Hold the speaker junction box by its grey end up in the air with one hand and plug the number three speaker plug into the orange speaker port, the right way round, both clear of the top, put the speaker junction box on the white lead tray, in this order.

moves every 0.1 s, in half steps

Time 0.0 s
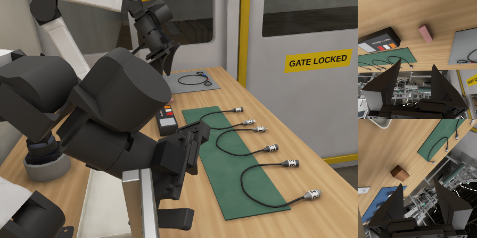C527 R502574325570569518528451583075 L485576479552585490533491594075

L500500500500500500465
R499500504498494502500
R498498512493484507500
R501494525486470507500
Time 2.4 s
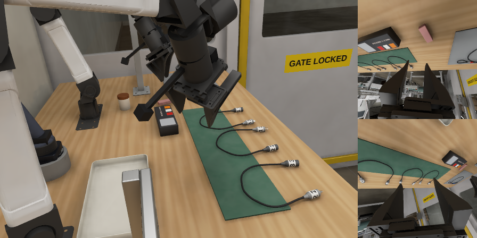C527 R507567381520586547422485561075 L485576479552585490533491594040

R480518592478442496500
R476522591478442496500
R473524593478442496500
R471526592478442496500
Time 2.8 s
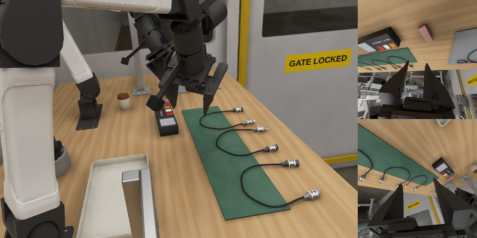C527 R504570395510589545409490540075 L485576479552585490533491594040

R467530591479442494500
R462534588479442494500
R456536585481442492500
R454538587484442491500
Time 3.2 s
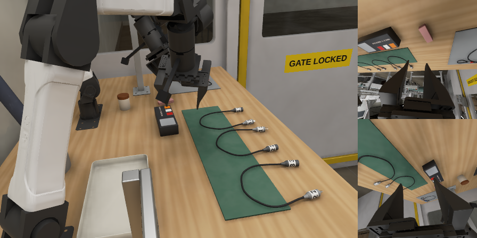C527 R499573410501591541401494516075 L485576479552585490533491594040

R452542588486442489500
R450544588488444489500
R452548586492446488500
R458560575494456489500
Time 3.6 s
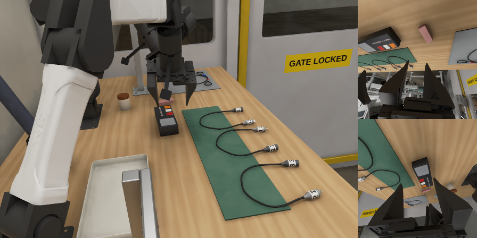C527 R492578424496592538400499491075 L485576479552585490533491594040

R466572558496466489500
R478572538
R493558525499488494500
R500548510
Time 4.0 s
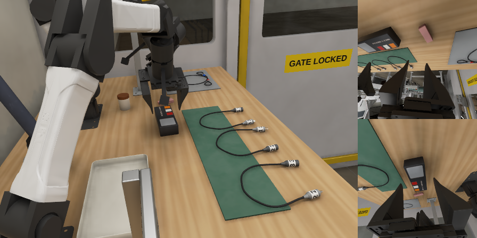C527 R487584429494593537402501481075 L485576479552585490533491594040

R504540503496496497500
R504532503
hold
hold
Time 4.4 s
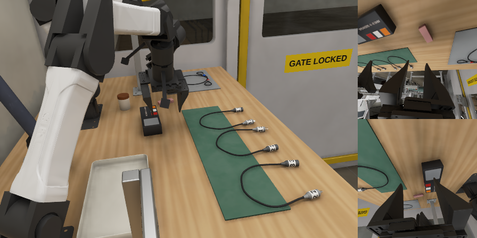C527 R487586429494593537402501480075 L485576479552585490533491594040

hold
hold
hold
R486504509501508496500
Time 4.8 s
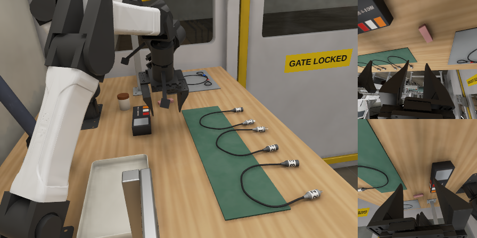C527 R487586429494593537402501480075 L485576479552585490533491594040

R466488516505516495500
R431484521507524495500
R398480522507524497500
R387470522508518500500
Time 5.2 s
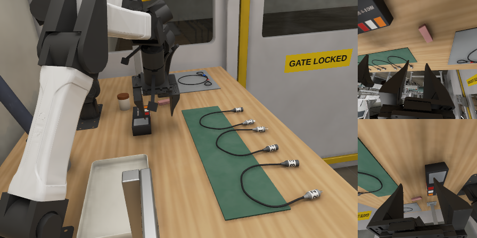C527 R478588430496594535401501486075 L485576479552585490533491594040

R400462521512508500500
R436464516513504498500
R468476506
R487482502507504497500
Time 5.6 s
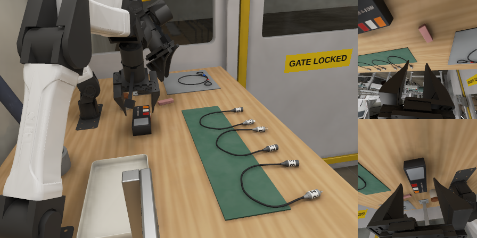C527 R467586432495593537401500486075 L485576479552585490533491594040

hold
R504484501
hold
R505490505
R506524522507508493500
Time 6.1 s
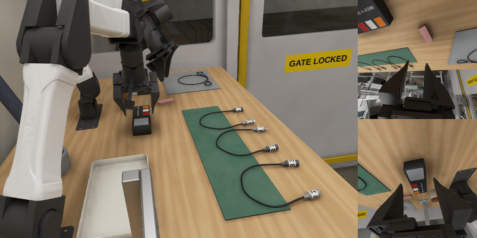C527 R467586432495593537401500487075 L485576479552585490533491594040

R509562538510512490500
R507578536508512491500
R504586529504508493500
R504586519
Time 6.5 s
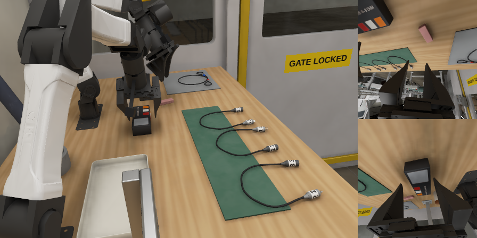C527 R468592435499591541401504490075 L485576479552585490533491594040

R507584507497498495500
R507574497
R505564493495498497500
R505552495495498497500
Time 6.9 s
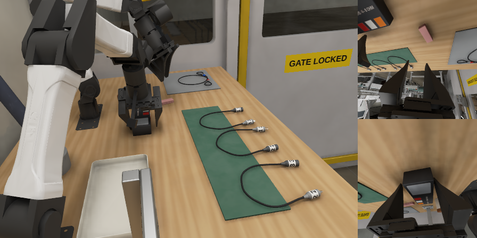C527 R468600435500592540401504490075 L485576479552585490533491594040

R505540497
hold
hold
R505530497496498497460
R505530497496498497460
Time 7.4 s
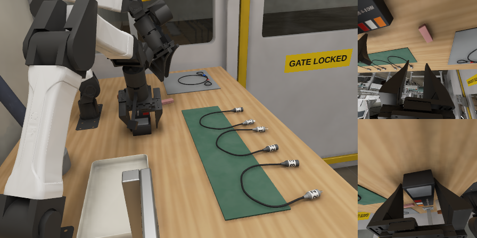C527 R468600435499592540401504490066 L485576479552585490533491594040

R505530497495498497460
R505530495495498497490
R505530495495498497490
R505530495495498497490
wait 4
R507486493497494493500 L516498499499488506500
R511448486498490489500 L536498495500476512500
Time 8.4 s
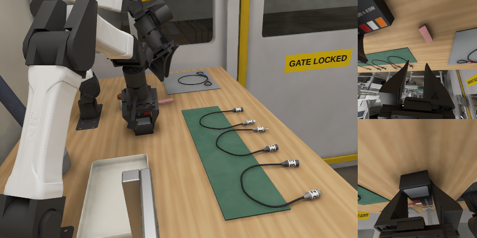C527 R468600435499592540401504490055 L485576479552585490532492594040

R512430462491480482500 L557504479495466524500
R513418435485472473500 L580510457494460531500
R513402415483466464500 L590518437493456535500
R513394407486460458500 L593530423495452536500
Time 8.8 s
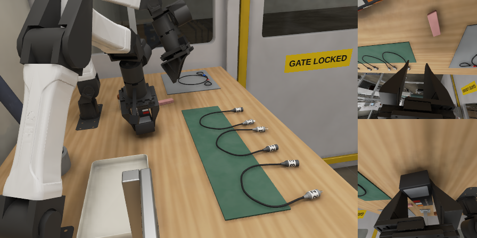C527 R470595428504594533403511480055 L497578473543590493522498598040

R508394402488456457500 L590536418500448533500
R508400400488456457500 L590538416505446525500
R510412398489456455500 L594536417509444516500
R515420397489458455500 L600534416513442507500
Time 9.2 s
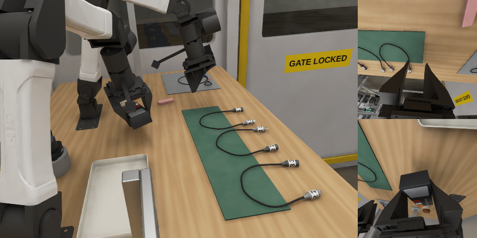C527 R470584415513594530411525462055 L512583460533594499504499600040

R517428397490458457500 L606530417515442497500
R518432402490460457500 L613528417515444487500
R520436408492462460500 L621520416511446476500
R522442413494464460500 L630514414507450467500
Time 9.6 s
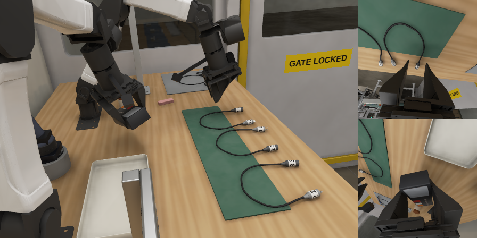C527 R471577401523593528423535447055 L527587446537592511484495599040

R521450415493464462500 L630512410502454462500
R521456416493466464500 L629514408498460459500
R517460426494470468500 L604518421
R512466439495476475500 L573524443498480477500
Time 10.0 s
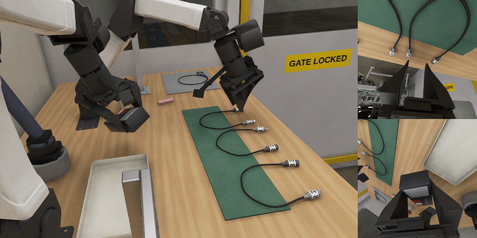C527 R473573389531591529435542436055 L543588434549586516469500595040

R508474459 L543522468
R505480475 L525518489502492492500
R503486486500494490500 L517510497
hold
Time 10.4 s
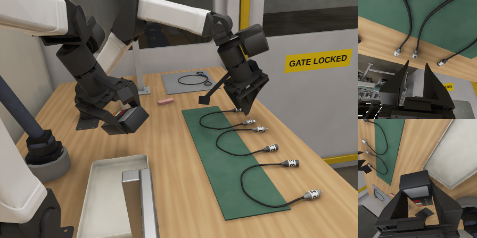C527 R473571386533590529440543433055 L545590432550585517467501594040

hold
R503488495
L515512497503498496500
L529530498508502489500
L545550501514506482500
L542566504
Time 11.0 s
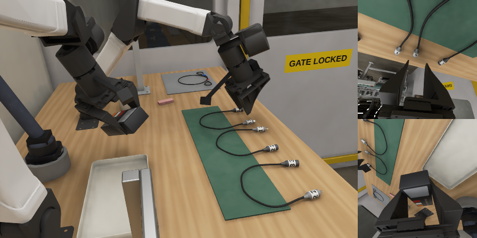C527 R473571386533590529440543433055 L547589432553583518466501594040

L527582507512504492500
L510586502506504501500
L502578492499506504500
L498564491499506506500
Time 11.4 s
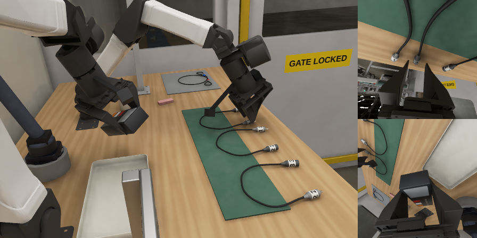C527 R473571386533590529440543433055 L550597432556581519468500595040

L495554493
L495548493
hold
hold
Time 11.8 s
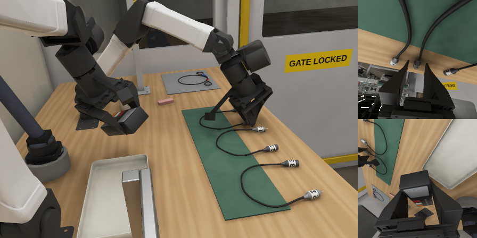C527 R473571386533590529440543433055 L550599432556581518469500595040

L487542491500506508500
L484544489
L482546488500506510500
L480548488
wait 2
L484522489499506504500
L486500487498506500500
L486494487
L489496485
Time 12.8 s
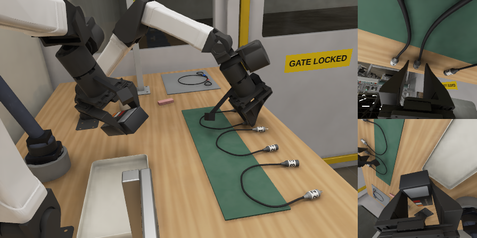C527 R473571386533590529440543432055 L550599431557580518469501595040

L493506484
L500514482
L502516482
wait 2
L485502485497504505500
L472490488496502507500
L468490487
L468492487496502509500
L474504487
L481516484
L483520484498502512500
L483522484
L483522484
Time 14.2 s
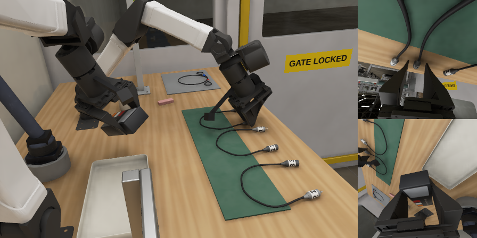C527 R473571386533590529440543432055 L549599431556581517469501595040

hold
hold
L489520484498504508460
hold
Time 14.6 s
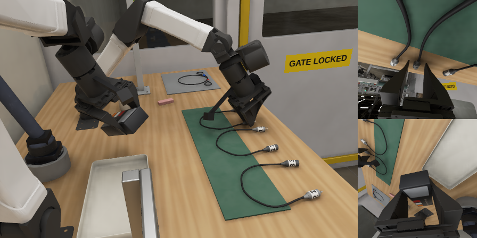C527 R473571386533590529440543432055 L549599431556581517469501595026

hold
hold
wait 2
R511482486497492485500 L475490481496506511500
R517476477492486478500 L460460474493512515500
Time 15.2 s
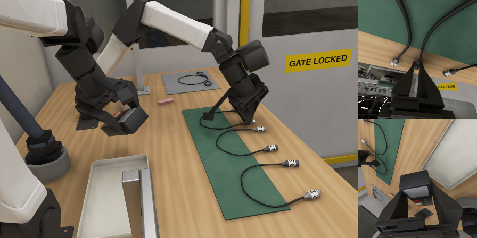C527 R473571386533590529441543432055 L548599431555581517469501595013

R520466461487478471500 L439438459490524520500
R523456447485472464500 L422422443487536526500
R522450443485472464500 L414414430482548527500
R522448441487474465500 L416410422476556526500
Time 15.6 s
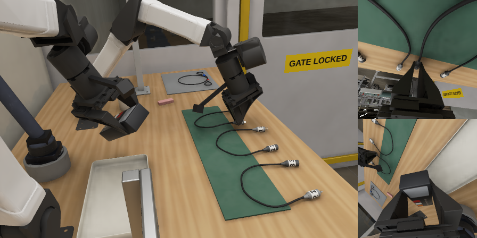C527 R475568380540587528453546424055 L540596426546588508480502598013

R521450445488476467500 L422416421473558523500
R520456449488478467500 L423432425471556523500
R520458449488480469500 L413456436472556527500
R518460453488480469500 L406472440472554529500
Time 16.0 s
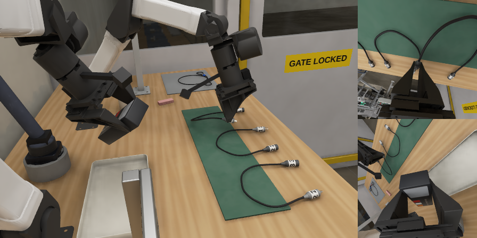C527 R476562374546584529465547419055 L531591418535593490500511599013

R518460453488482469500 L406472442470554529500
R517460455488482467500 L405468444466554526500
R517460455486480467500 L402462448464554525500
R517460456487480465500 L400456449463554523500
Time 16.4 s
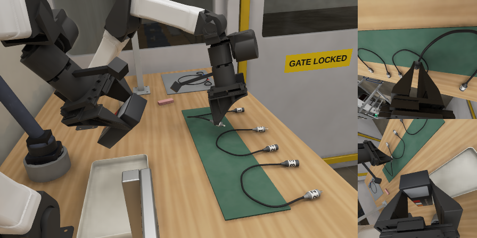C527 R478558369552580531477548415055 L522590412521594473518524595013

R517460456485480464500 L400452451461554523500
R517462458483480462500 L398448451461554521500
R516464462482480460500 L395448452461552521500
R515466464480480459500 L391448452459552520500
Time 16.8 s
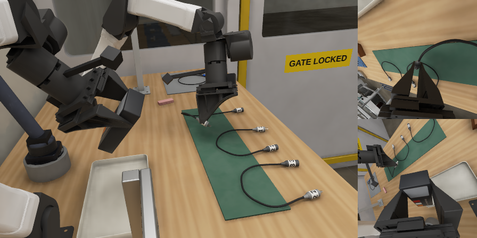C527 R478554364558575532490545411055 L511586407505590457534539585013

R515466468478480457500 L387450455459552520500
R514466470478480457500 L384450456459552520500
R513466474476480456500 L384452458459550520500
R513466476475480454500 L384452458459550520500
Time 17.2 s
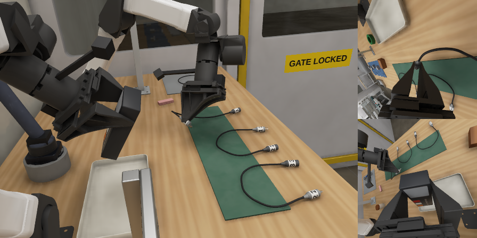C527 R479552361565569533505539408055 L499583403487582445545555570013

R510468480473480454500 L382454460459550520500
R507468483471482453500 L382454460459548520500
R507470485469482453500 L381454462459546522500
R507470485469482453500 L383450462457544522500
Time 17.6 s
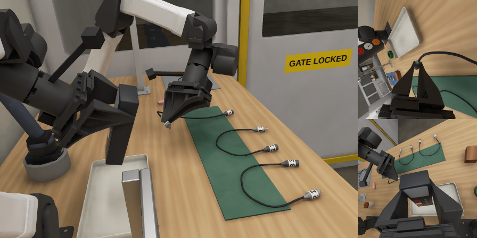C527 R479550360572562532520526406055 L485581398467572438552568552013

R507472483471484453500 L389448463457540520500
R506472483474484456500 L399444465458534518500
R506474483479486461500 L414446472462528515500
R505476485484490468500 L433448478467520512500
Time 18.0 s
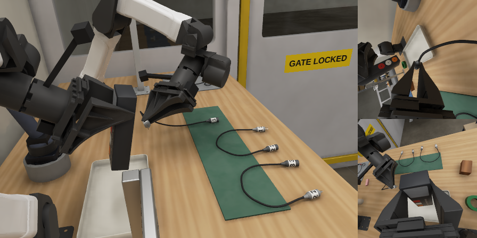C527 R478548359577555533531513406055 L474578394452559435552579533013

R507480487 L452456486
R506484489494498480500 L467464491483508505500
R505486493 L475472495489504504500
hold
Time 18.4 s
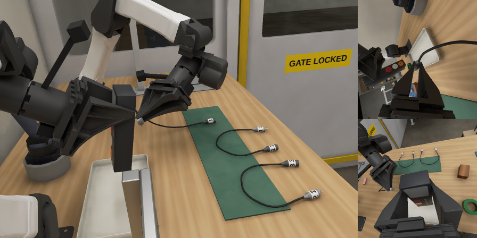C527 R478548358578553533533509406055 L471576393449554433551581527013

L480476496
hold
hold
hold
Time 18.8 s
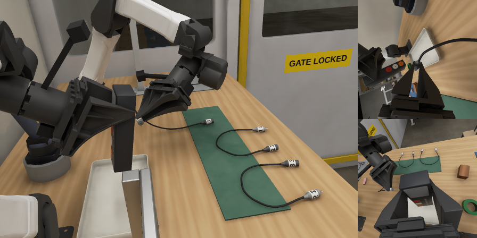C527 R478548358578553533533509406055 L471576393449554433551582527013

hold
hold
hold
hold
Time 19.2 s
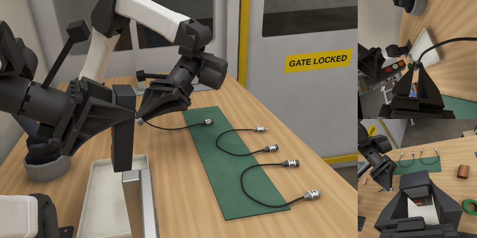C527 R478548358578553533533509406055 L471576393449554433551582527013

hold
hold
L489482475492498498500
L491486453492496498500
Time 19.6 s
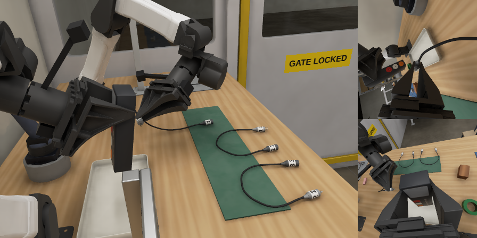C527 R478548358578553533533509406055 L471576392449554433551582527013

L483484431491496496500
L472480415489498494500
L465480411492498490500
L463480411494500489500
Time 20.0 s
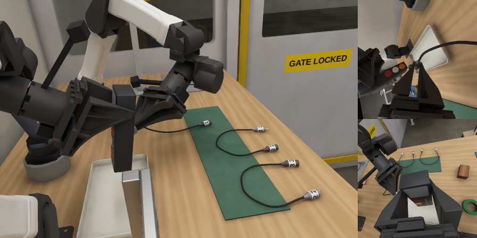C527 R478548358578553533533509406055 L467577383449555434553581527013

L471482411494500489500
L479488412494502489500
L488494426496502491500
L498494440496504491500
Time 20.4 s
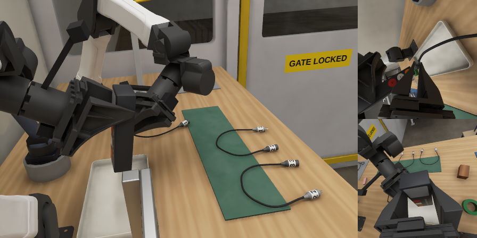C527 R478548358578553533533509406055 L462576373449555434556580523013

L507494455496502491500
hold
L510512482
L507516487
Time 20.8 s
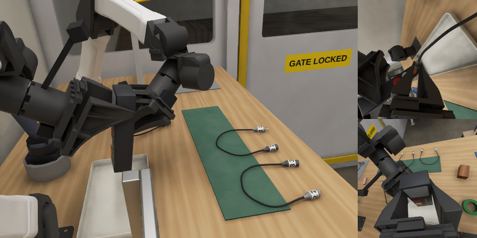C527 R478548358578553533533509406055 L463574369450555433558579521013

hold
hold
hold
hold
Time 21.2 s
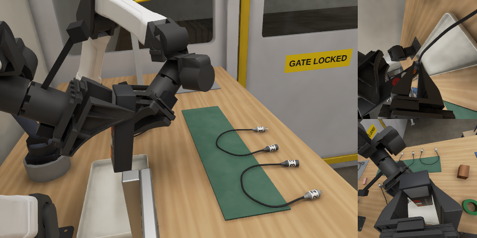C527 R478548358578553533533509406055 L463574369450555433558579521013

hold
hold
L506506483499502496500
L505502476496504497500
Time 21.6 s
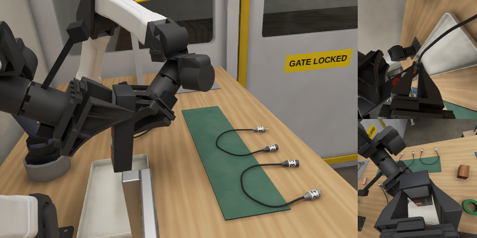C527 R478548358578553533533509406055 L463574369450555433558579521013

L507500465495506495500
R505486495500500488500 L509500457493508495500
R502488500505500493500 L509502457493508495500
R499490506509500498500 L506502462493506495500
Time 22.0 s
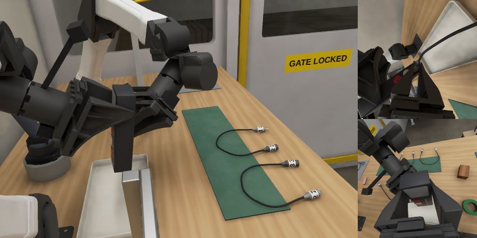C527 R478548358578553533533509406055 L465573365450554432561577517013

R498490508510502500500 L504504472
hold
hold
hold
hold
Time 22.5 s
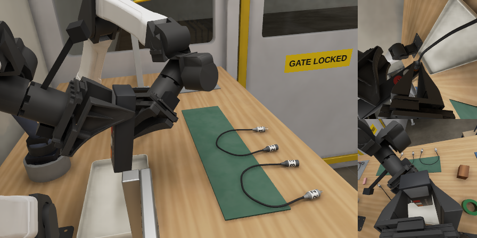C527 R478548358578553532533509406055 L465573364450554432561577516013

R500486508 L505502487
R504484509513502498500 L506500489496502497500
hold
hold
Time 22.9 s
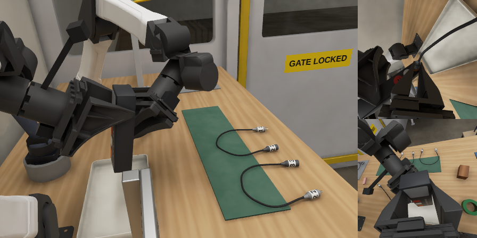C527 R479548357578553532532509406055 L465573364450554432561577516013

hold
hold
hold
hold
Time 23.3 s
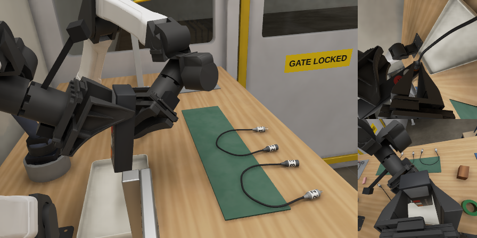C527 R479548358578553532533508406055 L465573364450554432561577516013

hold
hold
R504484511
R505484513
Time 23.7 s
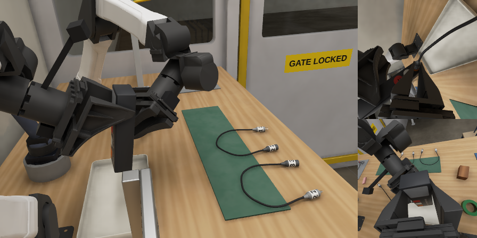C527 R479548358579553532533508406055 L465573364450554432561577516013

R505482513513502496500
R504484513513502498500
hold
hold
